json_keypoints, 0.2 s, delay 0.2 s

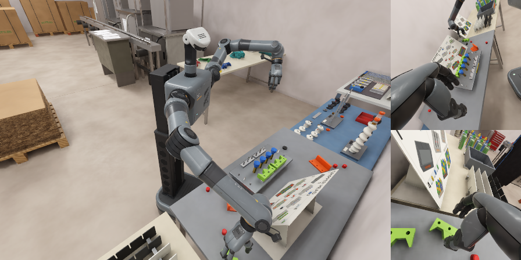R 534 -551 116, 23 -1 -97, -67 -73 -14, 57, tips 17 10 124, 27 83 125, 6 84 124, -13 40 67. L 451 378 410, 0 0 -100, -34 94 0, 47, tips 17 -15 124, 26 -78 124, 6 -78 125, -13 -40 66. Base. Camera 483 -861 898, -33 72 -61, 90 43 2
{"right": {"points": [507.3, -549.3, 232.9, 559.9, -523.0, 121.5, 508.9, -578.9, 110.5], "thumb": [17.1, 10.5, 123.6], "index": [26.9, 83.4, 124.5], "middle": [5.6, 83.6, 124.2], "ring": [-13.1, 40.4, 66.8]}, "left": {"points": [450.2, 378.4, 529.5, 439.3, 409.5, 409.4, 461.8, 346.6, 409.7], "thumb": [16.9, -15.0, 123.5], "index": [26.4, -78.2, 124.4], "middle": [5.6, -78.4, 124.5], "ring": [-13.1, -39.8, 66.4]}, "base": [0.0, 0.0, 0.000]}

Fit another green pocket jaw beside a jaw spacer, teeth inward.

{"right": {"points": [507.0, -549.5, 184.9, 560.1, -523.0, 73.8, 509.0, -579.3, 62.5], "thumb": [17.2, 10.2, 123.6], "index": [26.8, 83.6, 124.5], "middle": [5.6, 83.7, 124.2], "ring": [-13.2, 40.4, 66.9]}, "left": {"points": [450.2, 378.5, 529.5, 439.3, 409.5, 409.4, 461.8, 346.7, 409.6], "thumb": [17.0, -15.2, 123.5], "index": [26.1, -78.1, 124.4], "middle": [5.6, -78.1, 124.5], "ring": [-13.3, -39.7, 66.5]}}
